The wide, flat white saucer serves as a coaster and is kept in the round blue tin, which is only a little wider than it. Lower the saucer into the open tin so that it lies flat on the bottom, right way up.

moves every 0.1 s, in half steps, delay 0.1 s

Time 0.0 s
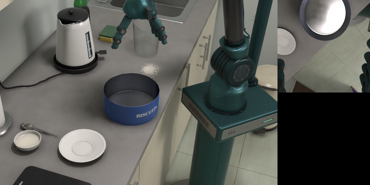C538 R506674541500600500590500544126t500424645i535574647m512574647r488574647l465574647

hold
Rt500497499i500503499m500503499r500503499l500503499
Rt500490494i500510495m500510495r500510495l500510495
Rt500481487i500520489m500520489r500520489l500520489
Rt500479484i500520488m500520488r500520488l500520488
Rt500479482i500518487m500518487r500518487l500518487
Rt500485487i500513490m500513490r500513490l500513490
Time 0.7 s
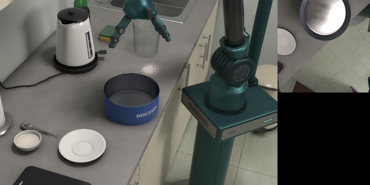C538 R506674541500600500590500544126t500409635i535592637m512592637r488592637l465592637

hold
hold
Ri500501499m500501499r500501499l500501499
hold
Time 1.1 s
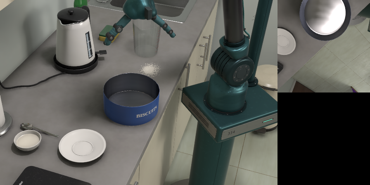C538 R506674541500600500590500544126t500398625i535602629m512602629r488602629l465602629

R498502496500504500500
R494506494500510500500
R490510490499514498500
R488512486497520499500
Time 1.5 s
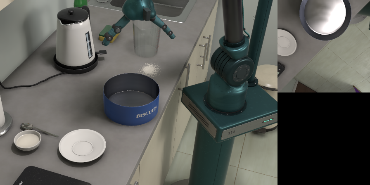C538 R505675540500600500592500538126t500398625i535602629m512602629r488602629l465602629

R485516481497528499500
R480520477496534497500
R477524474498538496500
R473526471498544496500
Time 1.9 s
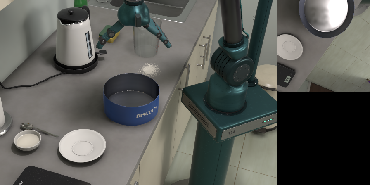C538 R501679535502600498599499516126t500398625i535602629m512602629r488602629l465602629

R471530468498548496500
R467536465496554497500
R466540464498558496500
R465542462497562495500
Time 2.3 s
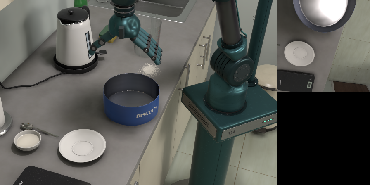C538 R495686529503600496598496479126t500398625i535602629m512602629r488602629l465602629

R462544459497564495500
R462548459498568496500
R464550458500568496500
R462554459500570496500
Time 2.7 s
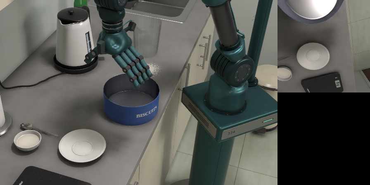C538 R487696520504600493577492436126t500398625i535602629m512602629r488602629l465602629

R461556462501570497500
R464556463501570497500
R465558465503570496500
R466558466501568497500
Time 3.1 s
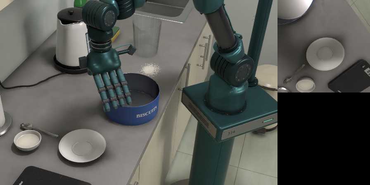C538 R479708513504600493536492407126t500398625i535602629m512602629r488602629l465602629

R467558468502566499500
R469556472502564499500
R471556472502562499500
R475552475503558501500
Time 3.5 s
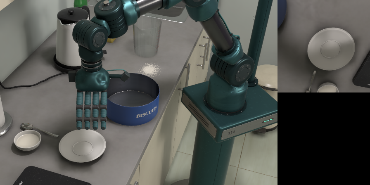C538 R473719507502600493490493401126t500398625i535602629m512602629r488602629l465602629

R476552477503556501500
R478548480503550501500
R480544484501546502500
R483538486501540502500
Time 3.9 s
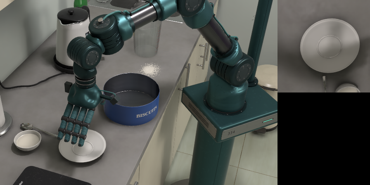C538 R468729502499600495454495411126t500398625i535602629m512602629r488602629l465602629

R485534490501536502500
R488530491501530502500
R491522491501524502500
R493516495501518502500
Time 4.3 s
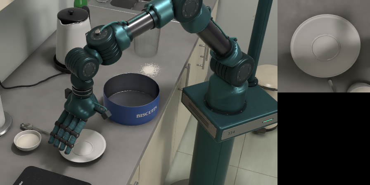C538 R465735500497600496436495424126t500398625i535602629m512602629r488602629l465602629

R495512496500512500500
hold
hold
hold
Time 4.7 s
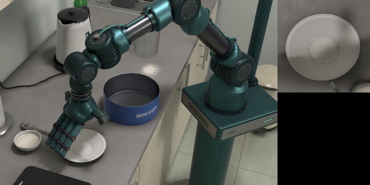C538 R465737500497600496432495427126t500398625i535602629m512602629r488602629l465602629

R500508500t500503502i500496502m500496502r500496502l500496502
R499516503t500504504i500494503m500494503r500494503l500494503
R499528503t500504504i500495503m500495503r500495503l500495503
R498534501i500495503m500495503r500495503l500495503
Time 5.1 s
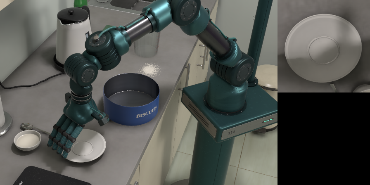C538 R465740500497600496432495427126t500400627i535596633m512596633r488596633l465596633

R500538500t500504504i500498501m500498501r500498501l500498501
R500538500t500501500i500499500m500499500r500499500l500499500
R501532502t500504503i500498501m500498501r500498501l500498501
R500522500t500502502i500499500m500499500r500499500l500499500
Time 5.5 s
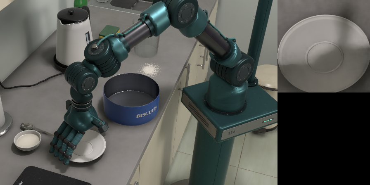C538 R465748500497600496432495427126t500403629i535593634m512593634r488593634l465593634

Ri500499501m500499501r500499501l500499501
Rt500505504i500498502m500498502r500498502l500498502
Rt500501501i500501500m500501500r500501500l500501500
R500500500
hold
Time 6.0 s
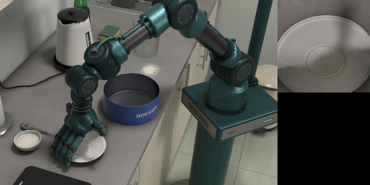C538 R465749500497600496432495427126t500405631i535593635m512593635r488593635l465593635

Rt500503502i500498501m500498501r500498501l500498501
Rt500507505i500494504m500494504r500494504l500494504
Rt500510508i500490507m500490507r500490507l500490507
Rt500511508i500489508m500489508r500489508l500489508
Rt500511508i500488508m500488508r500488508l500488508
Rt500512507i500488506m500488506r500488506l500488506
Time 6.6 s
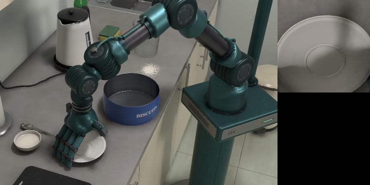C538 R465749500497600496432495427126t500414639i535582643m512583642r488583642l465582643

Rt500505503i500493504m500500499r500500499l500493504
Rt500501501i500494502r500501499l500494502
Rt500510505i500499501m500493503r500494503l500499501
Rt500517507i500495501m500489505r500489505l500496501
Rt500523510i500494502m500487506r500487506l500495502
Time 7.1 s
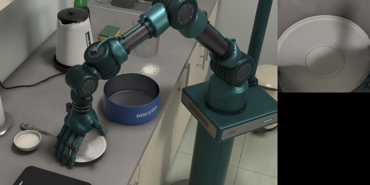C538 R465748500497600496432495427126t500417640i535576645m512581642r488581643l465575646

Ri500493502l500493502
Rl500494502
Rt500520508
Rr500488505l500496502
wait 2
Ri500497500m500505497r500505497l500500499
Rt500516507m500508495r500508495l500502498
Ri500496501m500510494r500510494l500501499
Rt500513505i500492503l500496501
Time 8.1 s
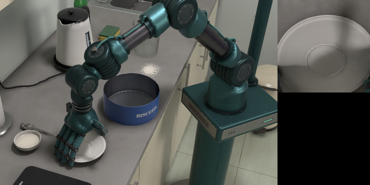C538 R465748500497600497432496427126t500420642i535579643m512588638r488588639l465579644

Ri500490504m500501500r500501500l500494502
Rt500511505m500496503r500496503
Rm500495504r500495504l500496502
hold
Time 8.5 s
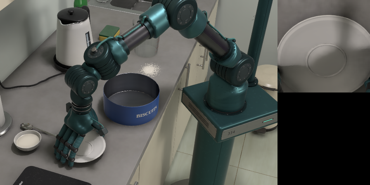C538 R465749500498600497432496427126t500420642i535578643m512588639r488588640l465578644

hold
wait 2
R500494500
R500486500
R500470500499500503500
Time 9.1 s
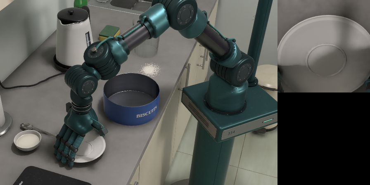C538 R465748500497600497432496427126t500421642i535578643m512587640r488587640l465578644

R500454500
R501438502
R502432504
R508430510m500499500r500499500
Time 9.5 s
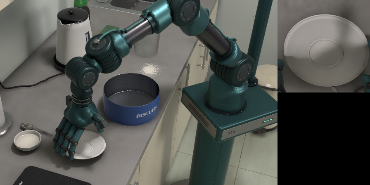C538 R465738501496600496432495427126t500428645i535571646m512587640r488587641l465575645

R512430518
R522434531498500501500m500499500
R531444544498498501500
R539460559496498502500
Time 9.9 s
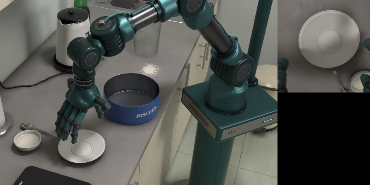C538 R468724505496600496432494427126t500431647i535569647m512585641r488585641l465574645

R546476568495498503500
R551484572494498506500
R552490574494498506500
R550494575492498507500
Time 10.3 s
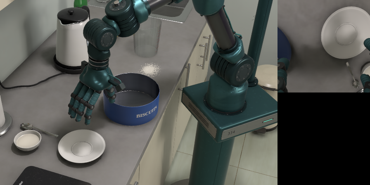C538 R478719519492599492433489426126t500432647i535569647m512585641r488586641l465574645

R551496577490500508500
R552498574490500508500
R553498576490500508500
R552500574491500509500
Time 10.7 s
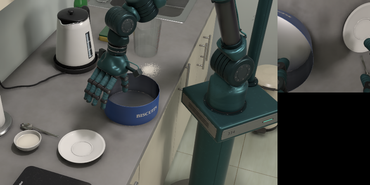C538 R488719534487598485435480427126t500432647i535569647m512585641r488586641l465574645

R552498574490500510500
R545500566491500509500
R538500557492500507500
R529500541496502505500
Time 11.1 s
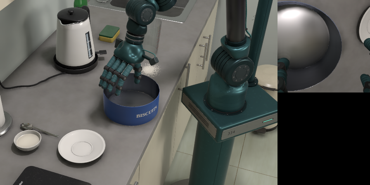C538 R498718548480596478436470429126t500432647i535569647m512585641r488586641l465574645

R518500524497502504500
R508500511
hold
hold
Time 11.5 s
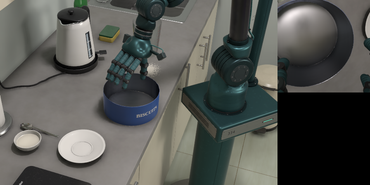C538 R502718553478594476437467430126t500432647i535569647m512585641r488586641l465574645

R491500487502500499500t500490496i500507499m500491505r500490505l500501500
R480500472505500497500t500487494i500510497m500494503r500494503l500505498
R464500447509498495500t500484492i500512495m500499500r500498500l500508496
R452500428511500494500t500485491i500512493m500506495r500506495l500511494
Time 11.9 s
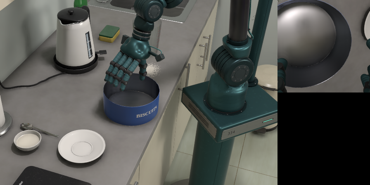C538 R499718549479595479436470429126t500425644i535576645m512580644r488580644l465577645

R442502415512500493500t500485491i500512492m500510493r500510493l500512493
R438500408512500493500t500486490i500512491m500512492r500512492l500512492
R436500408511500492500t500489492r500509494
R436502408511502492500l500505496
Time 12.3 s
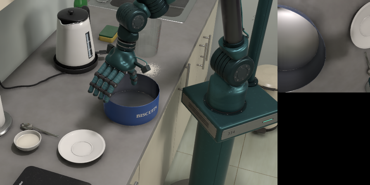C538 R487718532484598487435480427126t500411636i535589637m512590637r488590637l465590637

R436502408509502491500
R438504408507502492500
R438512411506502490500
R443522417504502491500
